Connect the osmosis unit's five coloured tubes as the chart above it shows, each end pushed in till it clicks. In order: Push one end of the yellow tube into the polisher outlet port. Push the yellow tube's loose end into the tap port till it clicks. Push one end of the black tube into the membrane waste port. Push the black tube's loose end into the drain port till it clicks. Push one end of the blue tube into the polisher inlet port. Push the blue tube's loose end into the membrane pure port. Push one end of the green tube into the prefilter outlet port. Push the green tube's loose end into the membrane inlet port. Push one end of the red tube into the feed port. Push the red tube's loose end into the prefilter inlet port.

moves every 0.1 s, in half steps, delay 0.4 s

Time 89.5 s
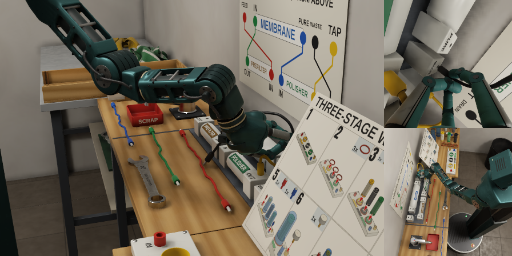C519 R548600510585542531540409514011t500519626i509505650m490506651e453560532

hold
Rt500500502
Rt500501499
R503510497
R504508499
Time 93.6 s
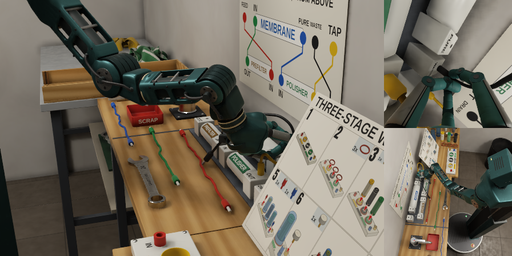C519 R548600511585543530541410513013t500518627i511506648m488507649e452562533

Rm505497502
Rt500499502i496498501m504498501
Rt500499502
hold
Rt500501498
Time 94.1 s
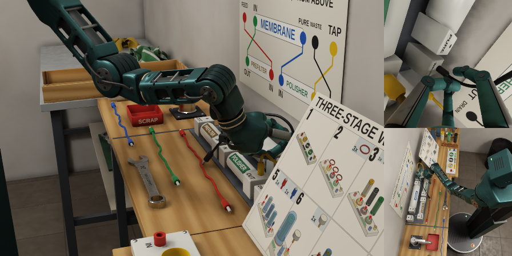C519 R548600511585543530541410513020t500517630i516509652m484509652e452562533

hold
R500494494t500483515i497498500m504498500
R484488488t500457524i502501500m499501500
R464478481t500451519i506504500m494504500
R434462473496496499500t500458508
R410452469489492499500t500478500
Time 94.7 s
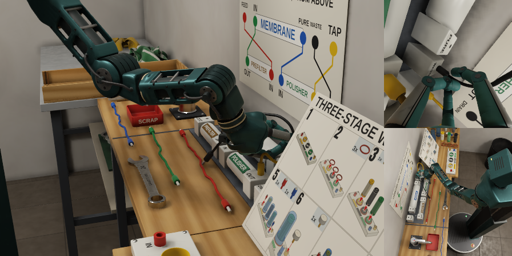C519 R548600511585543530541410513013t500513634i513508652m487508652e452562533

R422444489479480491500t500492497
R453442519468472488500t500504496
R475452544461468488500t500509499
R485462556460466490500t500512502
R484476561460466492500t500510503
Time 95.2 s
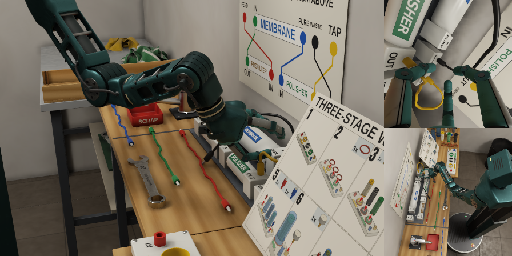C519 R533589508585543532537410522038t500462652i519511652m481511652e443569533

R479484558461468494500
R474494555460470499500
R471504554459472501500t500501500
R468514555457472504500
R463522554458472507500
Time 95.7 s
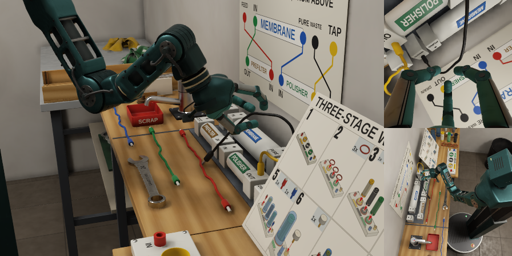C519 R527581521577549540519423561029t500476653i519511652m480511652e440574541

R458526549460474511500
R454528542460474511500
R450532535458476514500
R447534532459476516500
R445536526459478518500
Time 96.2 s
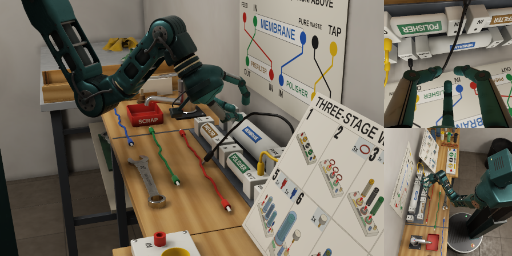C519 R518585535564568535503452588029t500477653i519511652m480511652e435580552

R448538521459480518500
R454540515463482517500
R465540510469486515500
R483542505480490510500
R499540502489494505500
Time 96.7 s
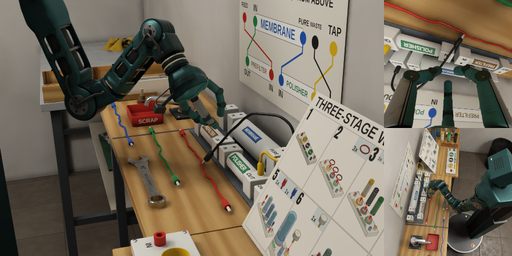C519 R503595542547586517488487598029t500477653i519511652m480511652e425585562

R502528501
R502512501498500501500
hold
hold
R500500500
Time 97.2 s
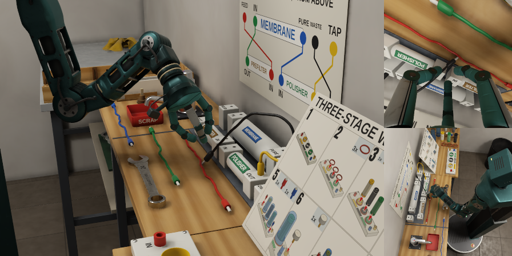C519 R499605543539592506480503598029t500477653i519511652m480511652e417587565

hold
Rt500507500i491495500m506497500
Ri479488489
Ri478488487
Ri479488485
Ri486492486
Ri491495488
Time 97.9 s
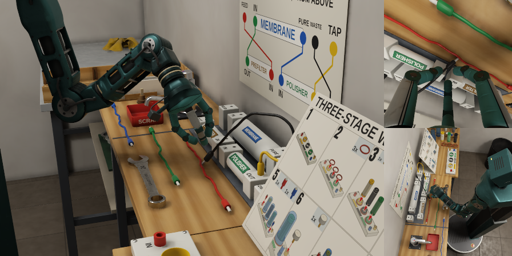C519 R499605544539592505480503598016t500482653i511506650m484509653e417587566

Ri495497492
hold
hold
hold
R509518504501502502500
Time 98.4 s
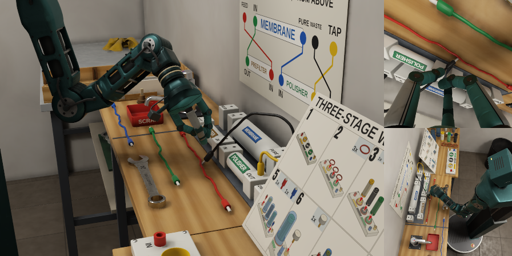C519 R499605544539592505480503598014t500484653i488493630m486508652e417587566

R517534508501504502500
R519540507
R516536504
R511526501
R508518500
R504510501
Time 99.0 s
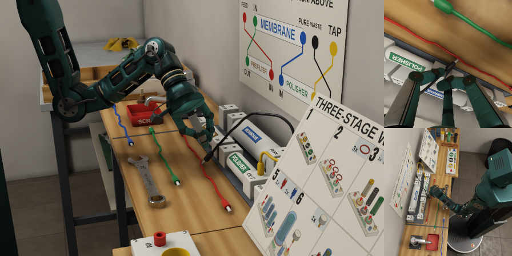C519 R501610544538592505482502598015t500484653i487493629m486508652e417587566

hold
R500500500
hold
hold
Rt500515496m516491492
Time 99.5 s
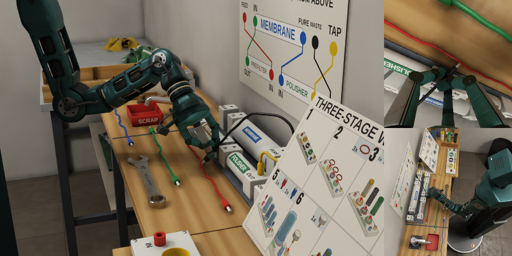C519 R504615545538592505482502598015t500484653i487493629m486508652e417587566

hold
Rt500515495m517490490
Rt500521490m521488485
Rt500528484
Rt500532478
Rt500532477
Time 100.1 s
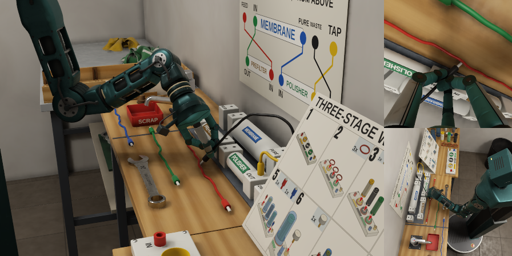C519 R504615545538592505482502598007t500490653i487493629m490506651e417587566

hold
hold
hold
hold
hold
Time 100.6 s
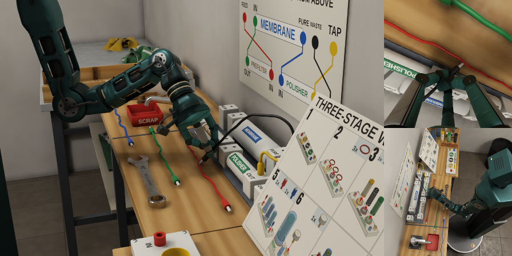C519 R504615545538592505482502598005t500492653i487493629m491505651e417587566

R493480498
R488462495
R490468494
R497484497
R499496498
hold
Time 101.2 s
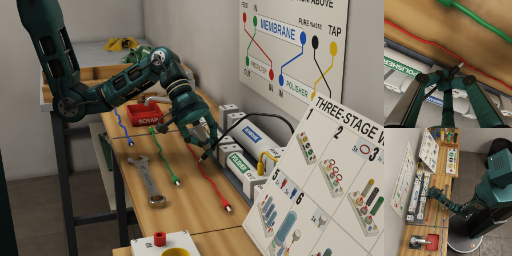C519 R502611544538592505482503598005t500493653i487493629m491505651e418587566

R500500500
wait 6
R488456487498502499500
R477414469495502495500
R489406445489504491500
R509426427484506486500
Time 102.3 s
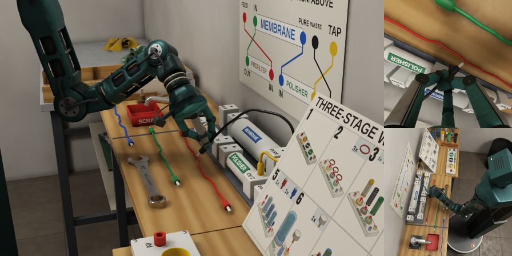C519 R502609544538592505482502598005t500493653i487493629m491505651e418587566

R533450412479510485500
R550472405477510484500
R560488404475510484500
R563500406474510482500
R563512408476508482500
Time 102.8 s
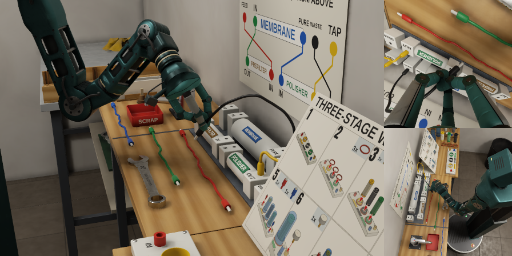C519 R501591531546589495486513598005t500493653i487493628m491505651e425585562

R564522409476506482500
R568524415479504477500
R569520420482502472500
R560516440488500470500
R547514460492500473500
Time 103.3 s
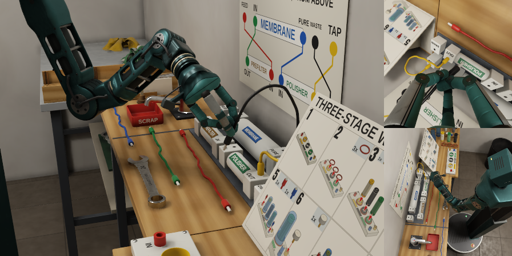C519 R517589505556578473497535594005t500493653i487493628m491505651e430583556

R530518479497498482500
R514522492497498490500
R504520499
R502512501
hold
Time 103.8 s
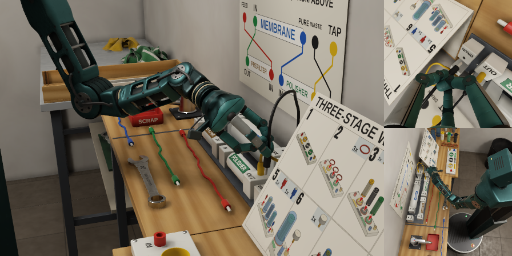C519 R532593488571560464508545589005t500493653i487493628m491505651e434580552

R500502500
hold
hold
hold
hold
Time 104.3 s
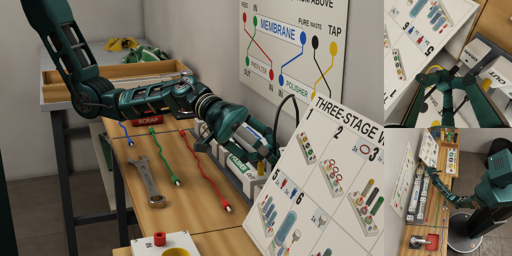C519 R534597487573558464508545589005t500493653i487493628m491505651e434580552

hold
hold
hold
hold
hold
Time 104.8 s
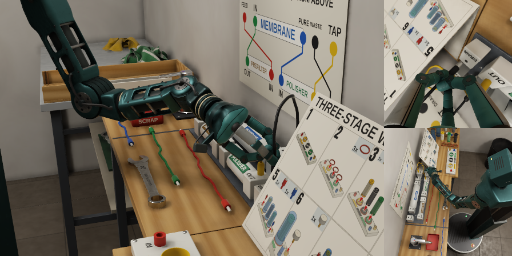C519 R533597487573558464508545589005t500493653i487493628m491505651e433580552

hold
hold
hold
hold
hold
hold
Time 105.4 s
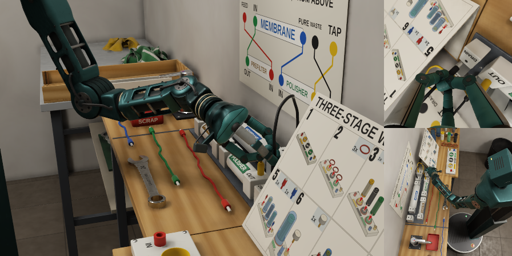C519 R533597487573558464508545589005t500493653i487493628m491505651e434580552

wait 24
R499506504502500499500
R498514507
R499516504
R501512502
R500510500
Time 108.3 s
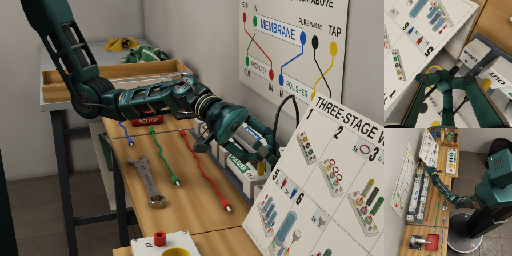C519 R533597487573558464508545589005t500493653i487493628m491505651e433581552

R500510500
R499506498
R499502498
hold
hold
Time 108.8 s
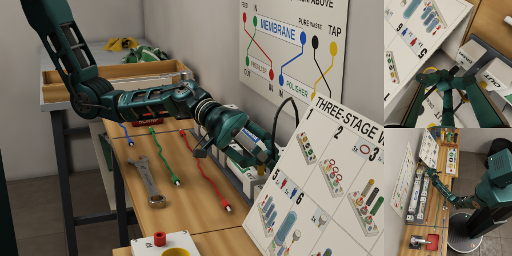C519 R533600488573558464508545589005t500493653i487493628m491505651e433581553

hold
R501508498
R501518498
R499524498
R498532501t500508494
R498534501t500513489
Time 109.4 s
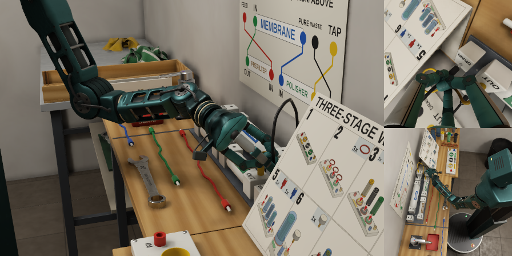C519 R533601488573558464508545589005t500493653i487493628m491505651e433581552

R496540501t500515488
R496542499t500519486
R498542499t500525482
Rt500529479
hold
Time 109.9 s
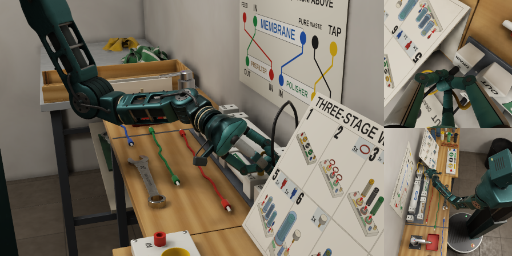C519 R533604488575556464509545589006t500492651i487493628m491505650e433581552

hold
hold
R498524501
R498514501
R500502500
R500492500
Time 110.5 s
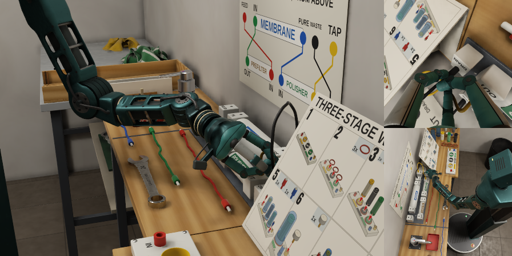C519 R533605488575555464509545589006t500492652i487493628m491505650e433581552

R500490500t500511493
R500490500t500514490
R500490500t500517489
Rt500520487
Rt500522486m520488486
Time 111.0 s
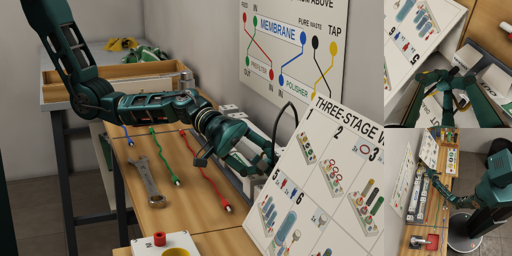C519 R533604488573558464508544589005t500492652i487493628m491505650e433581552

Rt500524485
Rt500509494m504498496
Rt500491499m489507499
Rt500482501
Rt500482501m489506500
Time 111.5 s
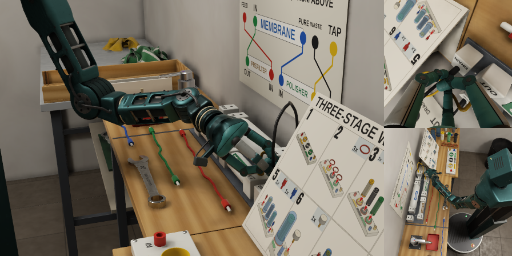C519 R533604488573559464508545589005t500492652i487493628m491505650e433581552

Rt500495500m499501502
Rt500507499m504498503
Rt500511498m506497503
Rt500508498
hold
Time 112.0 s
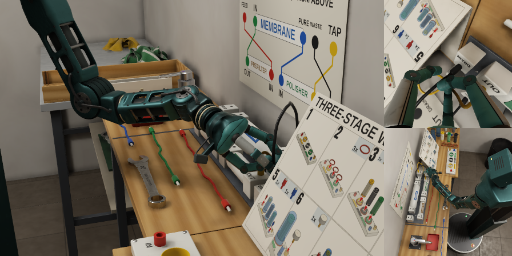C519 R533602488573558464508545589025t500475653i488493629m480512650e433581552

Rt500500501m502499500
Rt500498502
hold
hold
R476482511t500500499
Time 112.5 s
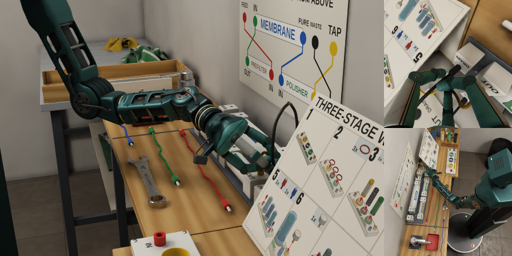C519 R533603488573558464508545589014t500486651i487493628m485508653e433581552

R452462522t500500499
R440454529t500499500
R442454529
R444456528
R451460524
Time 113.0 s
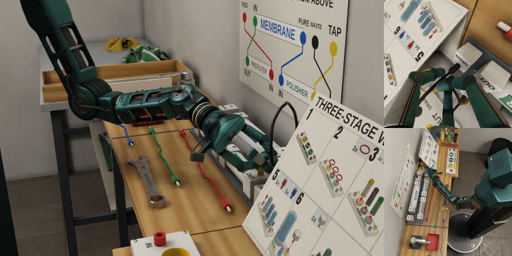C519 R529599490573558464508545589014t500485652i487492628m486508653e429583554

R467474515
R487490506
R498498501
hold
hold
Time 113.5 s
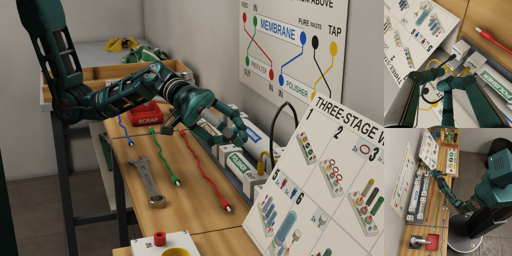C519 R515589496573558464508545589015t500484652i487492628m486508653e418586559

R500496500
R500484500e500484500
R500468500e500466500
R500454500e500456500
R500446500e504456499
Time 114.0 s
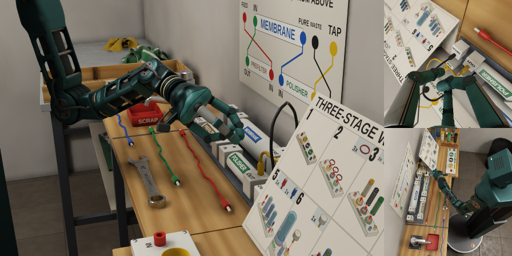C519 R515588497573558464508545589015t500484652i487492628m486508653e418586559

R500450500e502456499
R500454500e500456500
R500458500e498456501
R500456500e500456500
R500456500e500456500
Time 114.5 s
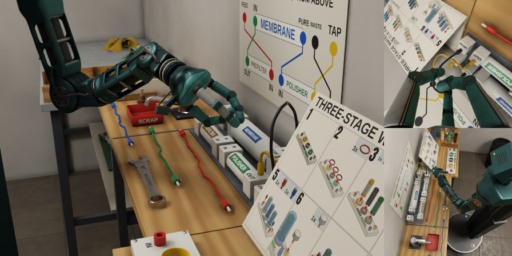C519 R515577497573558464508545589015t500484652i487492628m486508653e419576559

R500460500e498458501
R500472500e494460502
R500488500
hold
hold
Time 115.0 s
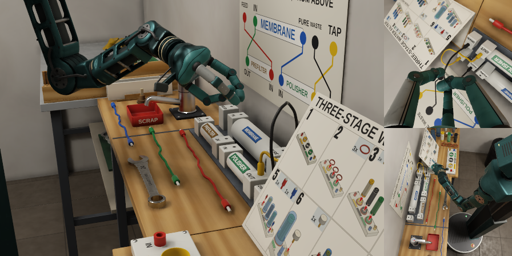C519 R515565496573558464508545589015t500484652i487492628m486508653e419564559

R500498500
hold
R501500504
R506510523502494506500
R512522549501490512500
R518534578500484521500
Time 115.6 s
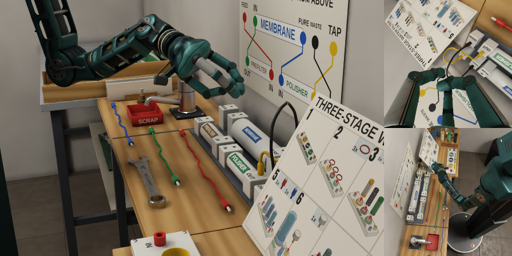C519 R515564496573558464508545589015t500484652i487492628m486508653e418562559

R520542602499478527500
R515548614498474532500
R508548616497472532500
R499546616497470532500
R491544617497470532500
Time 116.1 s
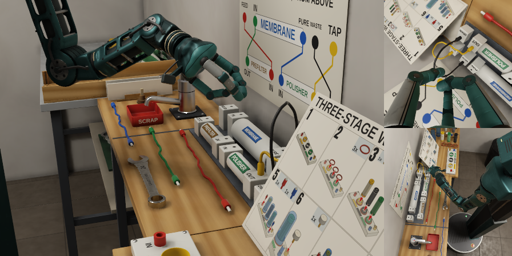C519 R518571512568568472492545589015t500484652i487492628m486508653e418562562

R483542617495470533500
R475542617493468533500
R466542615491466534500
R458540611489464534500
R451536607487464535500
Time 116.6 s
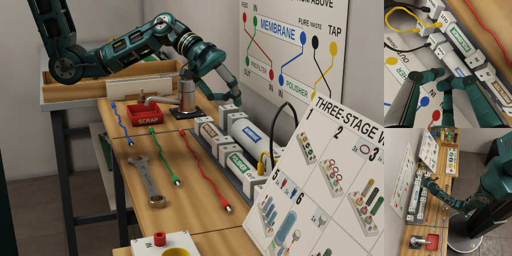C519 R517584543551585484457541581015t500484652i487492628m486508653e417562568

R444534603486462533500
R436534597484462533500
R430532590484462533500
R427528581482460532500
R422524572481460530500
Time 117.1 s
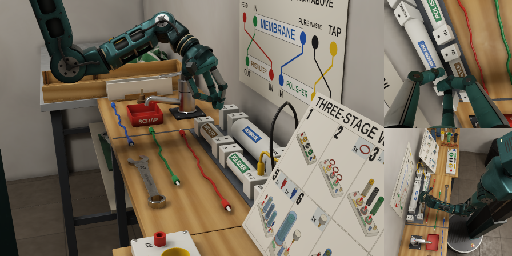C519 R505594572528595486424530557015t500484652i487492628m486508653e415563572

R420522564479460531500
R421520558479460529500
R420518547478460527500
R420516539478460527500
R421514530476460525500
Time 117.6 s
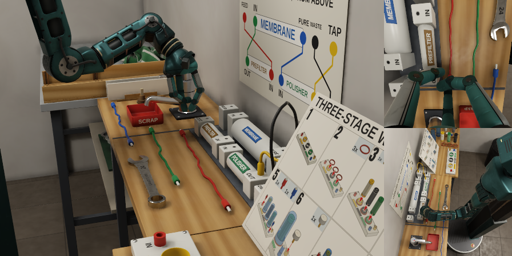C519 R485601593507596475403512521015t500484652i487492628m486508653e411563575

R423514522475460523500
R425516513475460523500
R429518505475462522500
R438520494476466519500
R451522487480470516500
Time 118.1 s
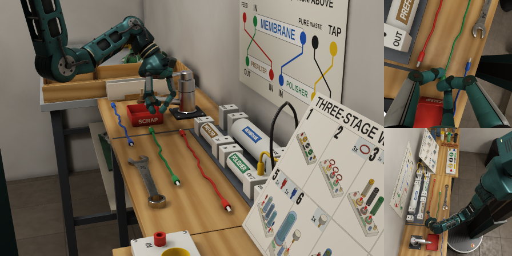C519 R463605602498589455402490484015t500484652i487492628m486508653e406564575

R467528480486480510500
R481530478493488506500
R493520481497496503500
R498510492499498502500
R499504498
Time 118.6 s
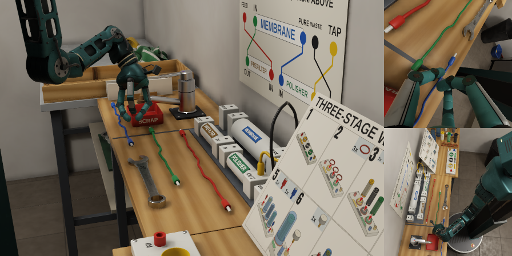C519 R449611600502578438413470461015t500484652i487492628m486508653e402564571

hold
hold
hold
R500512484508500500500
R500524471516500500500
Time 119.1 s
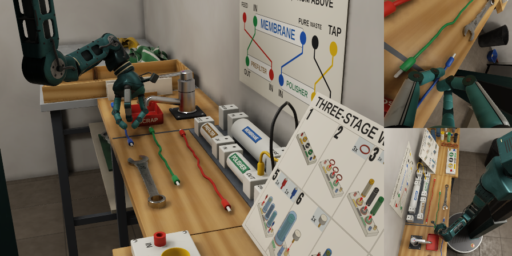C519 R448614598502577436415468459015t500484652i487492628m486508653e401564569

R499530467515500500500
R501530475
R501524483
R501516489
R501510496
Rt500501500
